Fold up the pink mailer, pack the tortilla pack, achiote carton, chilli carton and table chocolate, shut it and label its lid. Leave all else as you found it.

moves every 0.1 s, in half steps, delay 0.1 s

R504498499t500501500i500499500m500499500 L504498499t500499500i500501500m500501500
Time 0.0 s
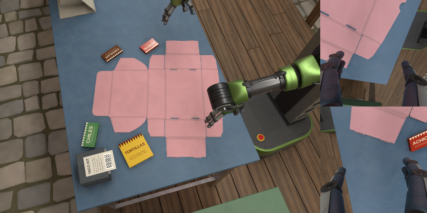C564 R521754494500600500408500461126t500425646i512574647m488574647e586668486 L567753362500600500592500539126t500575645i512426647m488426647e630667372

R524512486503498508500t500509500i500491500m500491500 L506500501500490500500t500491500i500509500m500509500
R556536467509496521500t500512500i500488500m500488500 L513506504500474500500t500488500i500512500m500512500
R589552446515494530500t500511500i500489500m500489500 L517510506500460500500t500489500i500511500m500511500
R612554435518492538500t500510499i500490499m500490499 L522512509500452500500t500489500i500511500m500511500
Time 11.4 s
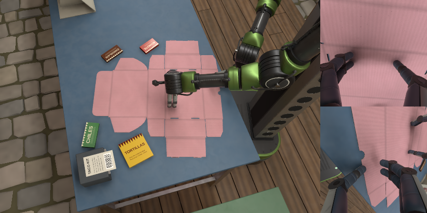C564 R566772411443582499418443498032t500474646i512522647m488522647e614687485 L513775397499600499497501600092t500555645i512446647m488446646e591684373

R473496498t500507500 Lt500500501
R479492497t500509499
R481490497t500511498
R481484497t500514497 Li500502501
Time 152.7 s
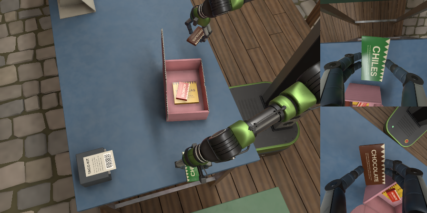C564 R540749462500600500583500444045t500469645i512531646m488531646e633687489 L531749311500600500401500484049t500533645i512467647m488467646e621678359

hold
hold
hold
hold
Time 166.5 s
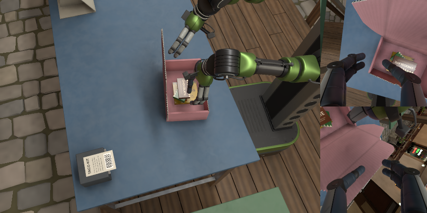C564 R512696400442558443494427432038t500472646i512527647m488527647e608681469 L532730372472591470472522593038t500528645i512473646m488473647e638685379

R487462492478546491500 L508510501481546511500
R489466492481544493500 L506510501481544511500
R493476493487532494500 L506508501487532508500
hold
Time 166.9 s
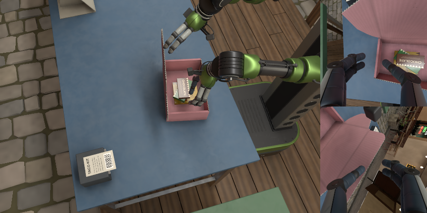C564 R510690399431555452476421444038t500472646i512527647m488527647e605680466 L532732372460586469493530595038t500528645i512473646m488473647e642686379

R500494500
L502498502498502500500
hold
hold
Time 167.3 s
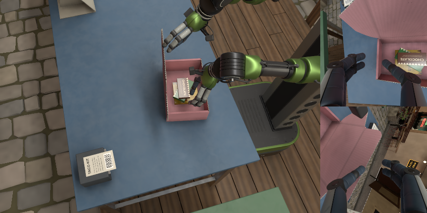C564 R509690399431555454473421445038t500472646i512527647m488527647e605680465 L533732372458586470496532595038t500528645i512473646m488473647e643686379

R497490496493516497500 L504502501494514503500
R495482493489530496500 L506506501489528506500
R492478487485542492500 L506510501483540509500
R492478485482546491500 L506510501481544511500
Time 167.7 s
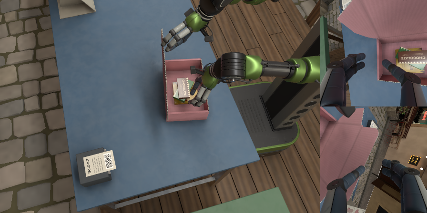C564 R508688398426555460465419453038t500472646i512527647m488527647e603678463 L533733372453583471506536593038t500528645i512473646m488473647e644686379

R491482483482548491500 L508510501481546511500
R493486483482548491500 L508510501481546511500
R493490483482548491500 L506508501481548511500
R495494482484548490500 L507510503481548511500
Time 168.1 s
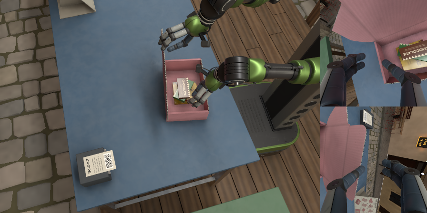C564 R507686395421556475451418472038t500472646i512527647m488527647e600675458 L533734372441577476526547584038t500528645i512473646m488473647e648687380

R497498480484548490500 L507510503481546509500
R499502478486546490500 L506510501481546509500
R500502484489534494500 L506508501483546509500
L506510501483548509500
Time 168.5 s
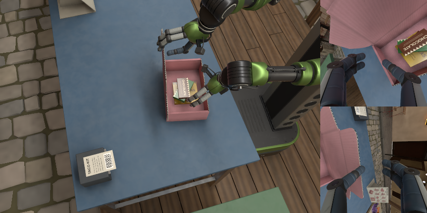C564 R506686392419559491442419492038t500472646i512527647m488527647e597672452 L534736373432572485544556570038t500528645i512473646m488473647e650687380

L507510503483548509500
L507510503481548509500
L505508503483548509500
L504508501483546509500
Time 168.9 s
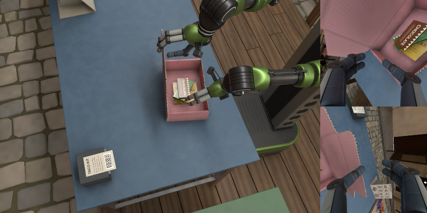C564 R506686392419559493441419495038t500472646i512527647m488527647e597672452 L534737373426567497557565551038t500528645i512473646m488473647e651687380

L504508501483548509500
L504508501483548507500
L504508501483548507500
L504508499483548507500
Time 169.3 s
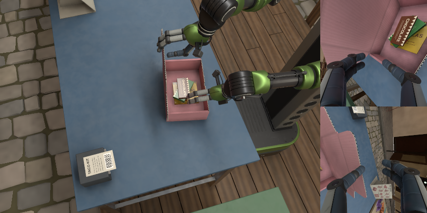C564 R506686392419559493441419495038t500472646i512527647m488527647e597672452 L535739373425565511565571528038t500528645i512473646m488473647e650687379

L504508501483548507500
L504508501484548504500
L502508502484548504500
L502508500484548504500
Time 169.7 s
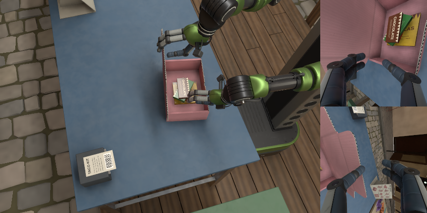C564 R506686392419559493441419495038t500472646i512527647m488527647e597672452 L535740373427564526567574504038t500528645i512473646m488473647e648687379

L502510500484548502500
L504510499484548502500
L502508500484548502500
L502508500484548500500
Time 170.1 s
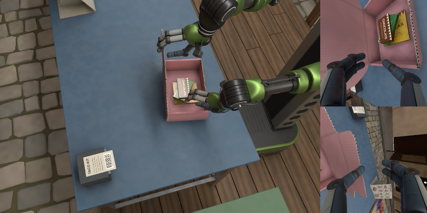C564 R506686392419559493441419495038t500472646i512527647m488527647e597672452 L535742373435565539563575480038t500528645i512473646m488473647e644686378

L502508500484548500500
L502508500486550500500
L502508500486550498500
L502506500486550498500
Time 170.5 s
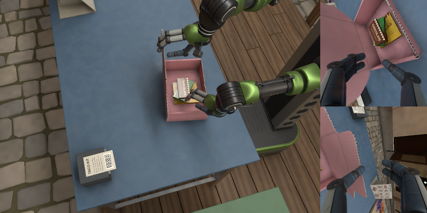C564 R506686392419559493441419495038t500472646i512527647m488527647e597672452 L536744373447569550554572458038t500528645i512473646m488473647e639685376

L502506500486548498500
L502506500486546498500
L502506500490534498500
hold
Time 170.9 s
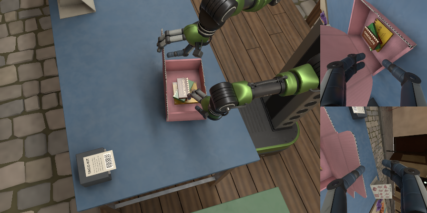C564 R506686392419559493441419495038t500472646i512527647m488527647e597672452 L536745373461573556542568440038t500528645i512473646m488473647e634684375

hold
hold
L502498502498500500500
hold
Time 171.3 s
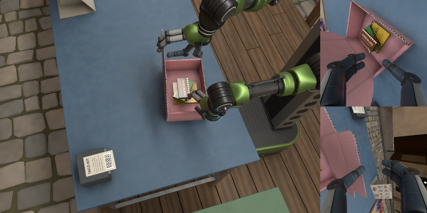C564 R506686392419559493441419495038t500472646i512527647m488527647e597672452 L536746373464574556541567438038t500528645i512473646m488473647e633684375

hold
R502526502500500488500t500504500i500496500m500495500 L500512502
R502554502501500480500t500505500i500495500 L500524500
R502580502501500480500t500505500i500495500m500495500 L500528500
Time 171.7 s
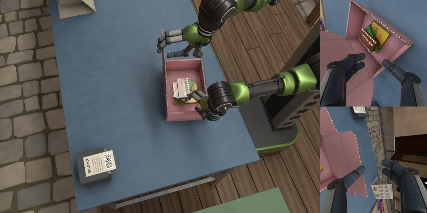C564 R506690392422563493438422495033t500474646i512525647m488524647e596671452 L536747373463574556541567438038t500528645i512473646m488473647e633684375

R502586502t500505500i500495500m500494500 L502524500
R504566501t500505500i500495500m500495500 L502518500
R509538503500500500500t500505500i500495500m500494500 L502516502
R509514503499500504500t500505500i500495500m500494500 L502514502
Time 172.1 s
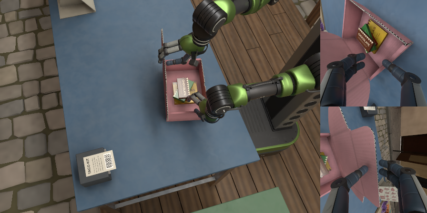C564 R506701391426567494434425494021t500480646i512519647m488518647e596672453 L536751373463574556541567438038t500528645i512473646m488473647e632684374

R509506503t500505500i500495500m500494500 L502514502t500501501
R507502503499500506500t500505500i500495500m500494500
R506500501t500505500i500495500m500494500 Lt500504502
R504500501501500506500t500505500i500495500m500499500 Lt500506502
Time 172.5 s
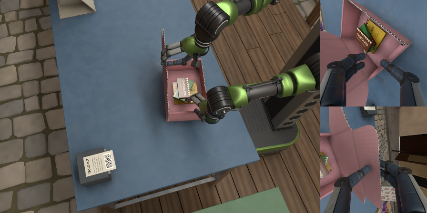C564 R507702392424564493436423495010t500486646i512514647m488512647e598673454 L536752372463575556541567437033t500523644i512473646m488473647e632684374

R504500501t500500499i500494500 Lt500508502
R507500503499500506500t500509496i500493497m500491496 Lt500510502
R509500503499500506500t500517492i500488494m500484493 Lt500511502
R521504503498500514500t500524488i500484491m500480491 Lt500512503
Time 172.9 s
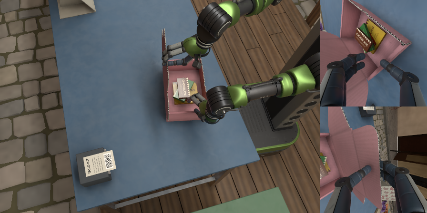C564 R508702392422562493438422495005t500487645i512510646m488510646e599674454 L536752372463575555541566437033t500523644i512473646m488473647e632684374

R531508505497500521500m500482492 Lt500512503
R541512506496500529500t500520489 L501508504t500513503
R545516505497500533500t500519490i500485493 Lt500514503
R541524506498500539500 Lt500515503
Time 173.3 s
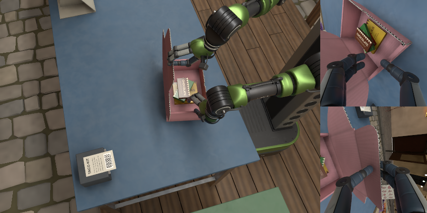C564 R514703392415552493448415496002t500491643i512510646m488510646e607678459 L536752373463575555541566437034t500524645i512473646m488473647e632684374

R535530505497500545500i500484492m500482491 Lt500515503
R529536504496500551500 Lt500516503
R527540504496500553500t500515493i500482491m500480490 Lt500517502
R523544505496500553500t500513494i500481491
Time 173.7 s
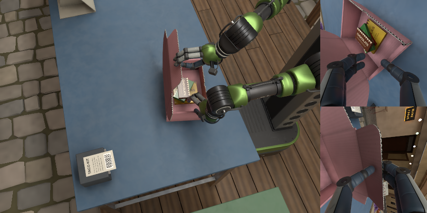C564 R519706393404528492472404498000t500495641i512511646m488511647e616683466 L536751373463575555540567437035t500525645i512473646m488473647e631684374

R519548503496498553500 Lt500518502
R515550504496498553500t500511495m500479489
R513552504496498551500 Lt500518502
R507562503498500551500
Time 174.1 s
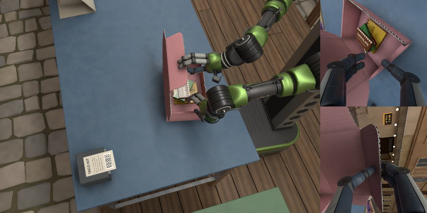C564 R521712393400499492501400500000t500495642i512510645m488509646e621684470 L536751373463575555540567437036t500526645i512473646m488473647e631684374

R500572502497500549500 Lt500519502
R490578501497498545500
R484574498496498539500m500481491 Lt500520502
R484556500498496527500
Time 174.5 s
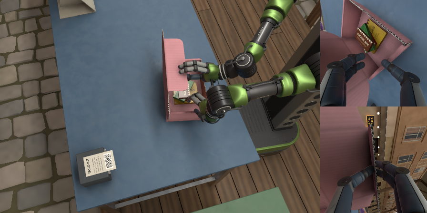C564 R520721393404473493527404502000t500494643i512508645m488508645e618682464 L536751373463575555540567437037t500527645i512473646m488473647e631684374

hold
R494518501t500514493i500486493m500483492 Lt500521502
Lt500521503
R498508500500500498500
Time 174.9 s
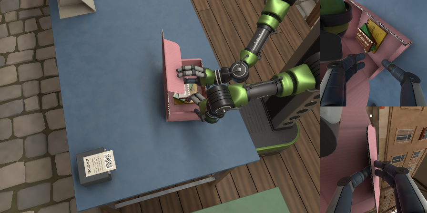C564 R519725393406467492533406503000t500493643i512508645m488508645e615681460 L536751373463575555540567437037t500527645i512473646m488473647e631684374

hold
Lt500521502
hold
R498504502t500511494i500490495m500487494
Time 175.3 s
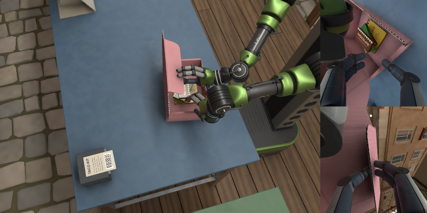C564 R519725393406467492533406503000t500492644i512508644m488508645e615680460 L536751373463575555540567437038t500528645i512473646m488473647e631684374

R504496501501502492500t500504498i500496498m500496498 Lt500522502
R510486502502502486500t500499500i500501500m500501500
R515470504503500477500t500498500i500502500m500502500
R515458504503500469500t500497500i500503500m500503500
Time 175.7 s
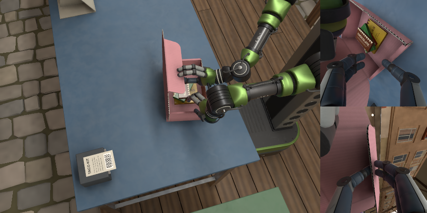C564 R520723393404472492528404502002t500491644i512510645m488510646e618682463 L536751373463575555540567437037t500527645i512473646m488473647e632684374

R515448504502500461500t500496500i500503500m500503500
R514442502503500455500t500487501i500513501m500513500 L502512502t500523502
R524442500503498455500t500484502i500519501m500518500 L502502502
R538442500504498459500t500486501m500515500 L502488502
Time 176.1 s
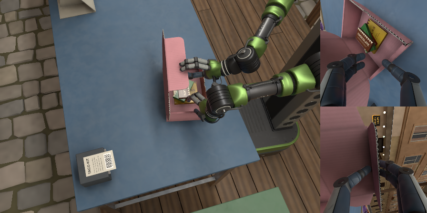C564 R523715394400495492505400500025t500480645i512522646m488521646e622685471 L536751373463575555540567437039t500529646i512473646m488473647e632684374

R561442501503498463500i500506501m500507501 L504474501t500522501
R574440507499500470500m500501500 L504464499
R562438533490502473500i500498500m500499500 L506460499t500513500
R537438561478504473500m500499500 L504460499502498500500t500504499
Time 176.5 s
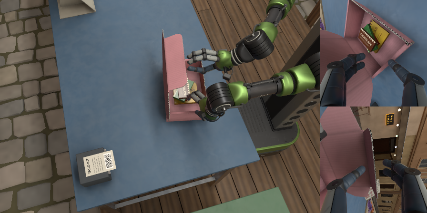C564 R532706395401513491486401501039t500472645i512528647m488528646e626686476 L536746373463575556541567438058t500548647i512473646m488473647e633684375

R514444583468506473500 L499468496510488499500t500486499
R500452593464506473500 L497480490518478495500t500482499
R492462594462506473500 L492488485523468492500t500484499
R488472593462506473500 L491492483527464490500
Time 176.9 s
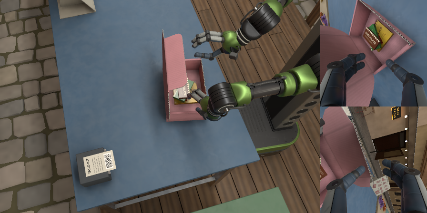C564 R533699408404527490471406519039t500472645i512528647m488528646e630687485 L535742372459571557548570447042t500532646i512473646m488473647e632684374

R483482590462506473500 L493494481529462490500
R481492588462506473500 L495494479529462490500
R477502586462504473500 L495492479528462488500
R474512585462504473500 L495492479527462488500
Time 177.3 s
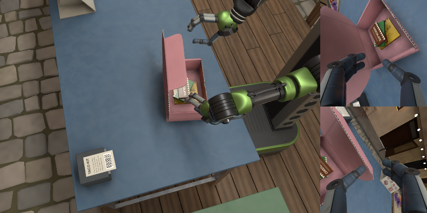C564 R530697422409539486458418539039t500472645i512527647m488528646e635687491 L534741368451565558561573470039t500529646i512473646m488473647e631683371

R470522583461504471500 L492492477526462486500
R466530580461504471500 L492492475526462486500
R461538577461504471500 L492492475528462484500
R458544573461502471500 L494492475528462482500
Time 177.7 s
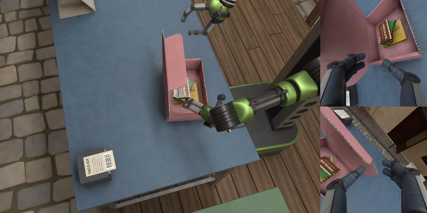C564 R525702434416550478447436555039t500472645i512527647m488528646e638687491 L532740364444560557570571494039t500529646i512473646m488473647e629683369

R456552569461502471500 L494492475526462482500
R456558567461502471500 L492490473526462482500
R451566564463502471500 L492490473526464482500
R449572562463502469500 L490490471527464480500
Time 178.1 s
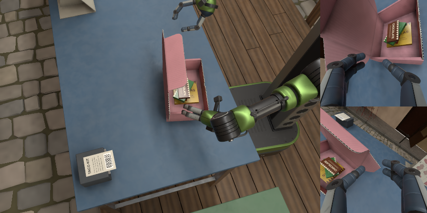C564 R518711445425557467439458567039t500472645i512527647m488528646e633687489 L530738360438558553576562520039t500529646i512473646m488473647e627682366

R446580557463504469500 L490492471527464480500
R445586553463504469500 L488490472527464480500
R442592547463502469500 L485490470525464480500
R444590543465502471500 L483490470525466478500
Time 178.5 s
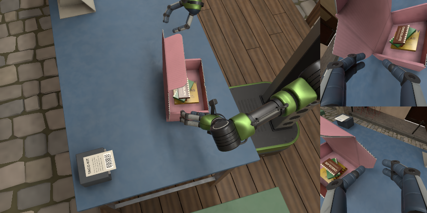C564 R509725453434561456435484574039t500472645i512527647m488528646e620686489 L528737355435558549576549543039t500529646i512473646m488473647e625680363

R460564530475502480500 L481490470527466478500
R479536519486502488500 L479488469527466478500
L475488469527466478500
L473488468527466478500
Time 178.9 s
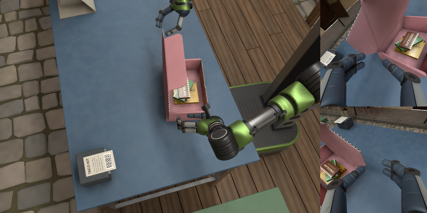C564 R503734456440562449434498576039t500472645i512527647m488528646e611684490 L524736350433560545571532563039t500529646i512473646m488473647e621678359

L469488468527466478500
R502498500 L463488469527466478500
L455488472527466480500
L454490475527468480500
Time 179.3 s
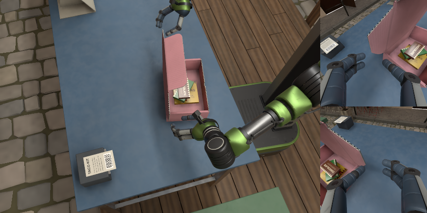C564 R504734456440562449435498576039t500472645i512527647m488528646e611684490 L518734345433561541560513579039t500529646i512473646m488473647e615674354

L465492481520476485500
hold
hold
hold
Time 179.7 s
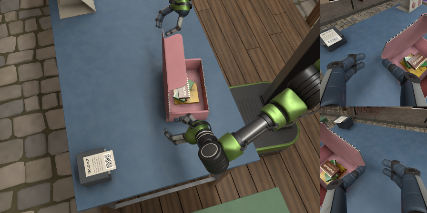C564 R503734456440562450435498576039t500472645i512527647m488528646e611684490 L514733342433562540552502585039t500529646i512473646m488473647e611671351

hold
hold
hold
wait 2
L500500500
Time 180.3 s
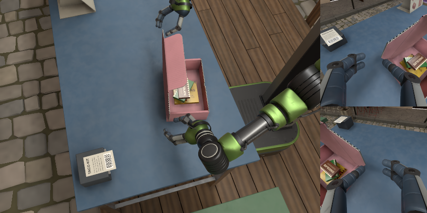C564 R503734456440562450435498576039t500472645i512527647m488528646e611684490 L514733342433562540552502586039t500529646i512473646m488473647e611671351

hold
hold
L502498502
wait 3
R498498470502488498500 L493496531500512498500
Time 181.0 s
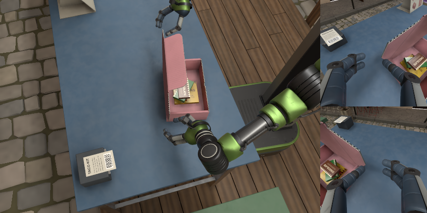C564 R503734456440562450435498576039t500472645i512527647m488528646e611684490 L513734342433562540552502586039t500529646i512473646m488473647e610671351

R497498438501478496500 L485496561500522498500
R498498409 L481496590500522498500
R503500400 L487500601500510498500
R511502409498510502500 L496502594500490502500
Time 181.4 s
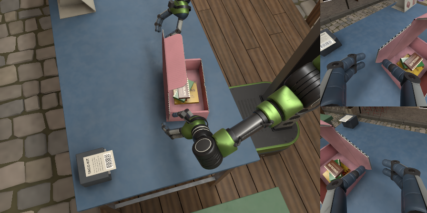C564 R503734447445563445428499570039t500472645i512527647m488528646e606683488 L511733352437563545559501580039t500529646i512473646m488473647e607670354

R518502429499528506500 L505504576501472506500
R522502456497538509500 L512500551501462508500
R519498477497542507500 L514498528501458506500
R515498490496542503500 L512498514503458504500
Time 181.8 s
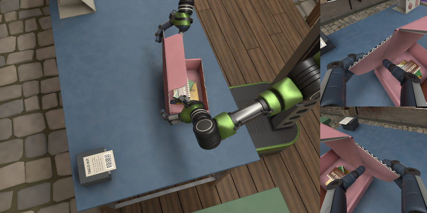C564 R505734436437562453438497579039t500472645i512527647m488528646e615685486 L511734363430562536548503588039t500529646i512473646m488472647e619678364

R509500495496542501500m500499500 L509500507502458502500m500501500
R508500497498542500500m500498500 L507500507502458502500m500502500
R509500495498542502500 L509500509502458502500i500500501
R513500494498542502500t500500501m500497500 L512500510502458502500m500503500
